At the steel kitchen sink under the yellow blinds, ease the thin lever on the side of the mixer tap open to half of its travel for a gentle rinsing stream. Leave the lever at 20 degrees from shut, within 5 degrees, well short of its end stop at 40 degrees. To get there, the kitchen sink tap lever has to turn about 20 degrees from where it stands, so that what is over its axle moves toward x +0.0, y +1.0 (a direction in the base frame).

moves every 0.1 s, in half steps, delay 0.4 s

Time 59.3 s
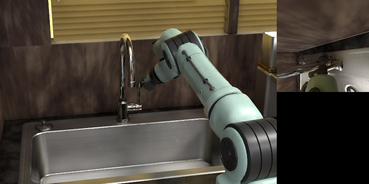C521 R498651667436558551576559527040e531586557

R500498473
R500498476
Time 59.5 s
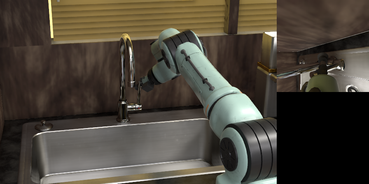C521 R497651666437558551576559527040e530586556

R499500477
R499498480
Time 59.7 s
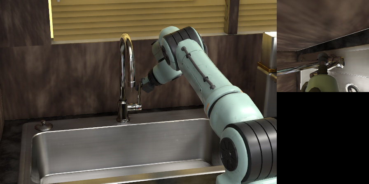C521 R497651664436558551576559527040e530583555

R498498485
hold
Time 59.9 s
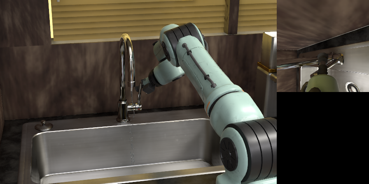C521 R498652661436557551576559527040e530579554

hold
hold
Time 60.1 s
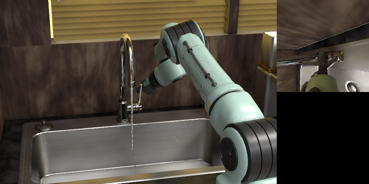C521 R498652660436557551576560527040e530578554

R500496500
R504494504
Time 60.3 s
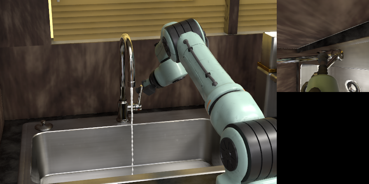C521 R498652659436557551576560527040e530577554

R514490508
R524482506
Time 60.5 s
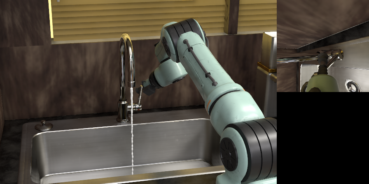C521 R498652659436558551576560527040e530577553

R535472494
R544462478
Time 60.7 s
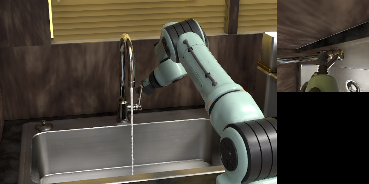C521 R498652660436557551576560527040e530577554

R555452458e516434477
R560446444
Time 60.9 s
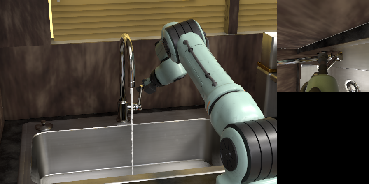C521 R499651660436558551576559527040e531578554

R560446435
R557452435
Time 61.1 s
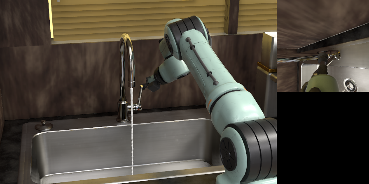C521 R503648659436558551576559527040e532575553

R542464449
R528476463
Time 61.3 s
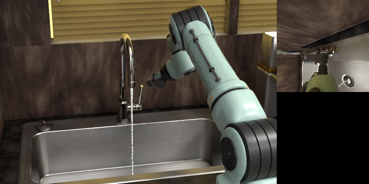C521 R509642654437557552576559527040e534568551

R515488481
hold
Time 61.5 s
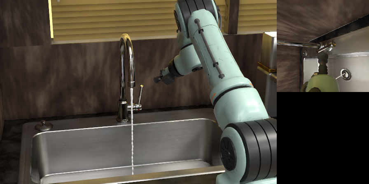C521 R516637647437557552576559527040e537559547

hold
hold
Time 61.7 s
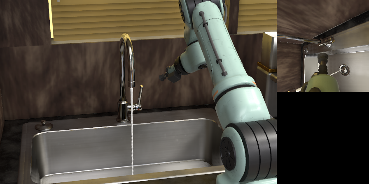C521 R520633642437557552576559527040e540552543

hold
hold
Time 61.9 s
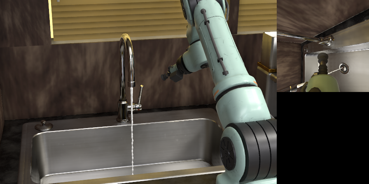C521 R521633641436557552576559527040e540550542

hold
hold
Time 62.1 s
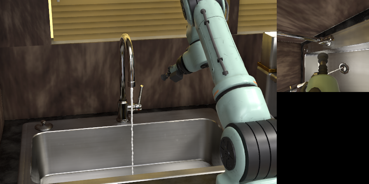C521 R521633641436558551576559527040e540550542

hold
hold
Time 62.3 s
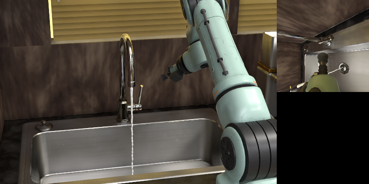C521 R521633641436558551576559527040e540550542

hold
hold
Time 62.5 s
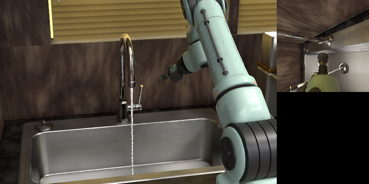C521 R521633641436558551576559527040e540550542

hold
hold
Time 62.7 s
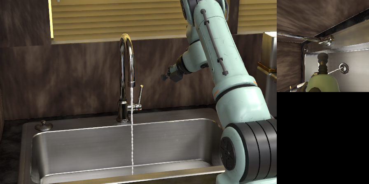C521 R521633641436558551576559527040e540550542

hold
hold
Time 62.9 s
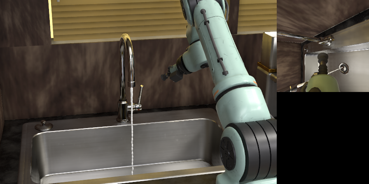C521 R521633641436558551576559527040e540550542

hold
hold
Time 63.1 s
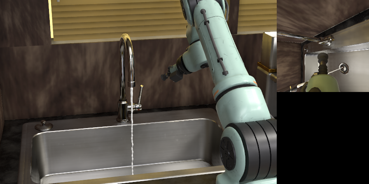C521 R521633641436558551576559527040e540550542

hold
hold
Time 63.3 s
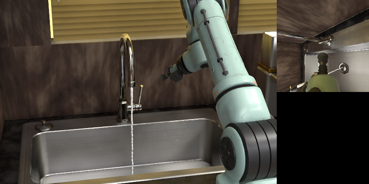C521 R521633641436558551576559527040e540550542

done
